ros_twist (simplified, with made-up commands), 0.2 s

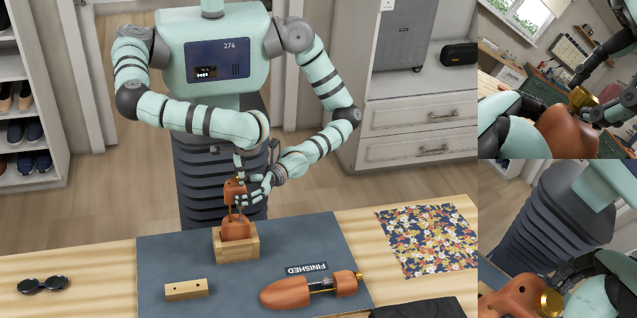R 421 2 285, 18 -5 -98, -98 12 -19, 41, tips 12 13 104, 20 66 105, 5 66 105. L 414 -10 231, -1 -100 -4, -100 1 -5, 50, tips 13 -9 104, 18 -71 105, 4 -71 105. Base. Camera 1423 -167 1153, -77 13 -62, 17 98 -1

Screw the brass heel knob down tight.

right_twist: {linear: {x: -0.003, y: 0.002, z: 0.000}, angular: {x: -0.12, y: 0.07, z: 2.09}}
right_gripper: {position: 0.041}
right_thumb: {thumb_x: 0.000, thumb_y: 0.000, thumb_z: 0.000}
right_index: {index_x: 0.000, index_y: 0.000, index_z: 0.000}
right_middle: {middle_x: 0.000, middle_y: 0.000, middle_z: 0.000}
left_twist: {linear: {x: 0.000, y: 0.002, z: 0.000}, angular: {x: 0.00, y: 0.00, z: 0.00}}
left_gripper: {position: 0.035}
left_thumb: {thumb_x: 0.000, thumb_y: 0.000, thumb_z: 0.000}
left_index: {index_x: 0.000, index_y: 0.000, index_z: 0.000}
left_middle: {middle_x: 0.000, middle_y: 0.000, middle_z: 0.000}
cmd_vel: {linear: {x: 0.000, y: 0.000}, angular: {z: 0.00}}
